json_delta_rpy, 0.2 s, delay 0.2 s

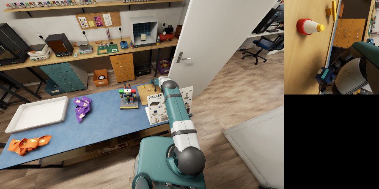R 811 130 848, 51 -46 -73, 50 85 -18, 14, tips 15 26 125, 15 66 126, 7 44 67. Base. Head 7 53. Camera 13 182 1686, 59 8 -80, 13 -99 0

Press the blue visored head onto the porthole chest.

{"arm": {"position": {"x": 0.0, "y": 0.1, "z": 0.7}, "grip": 0.00}}
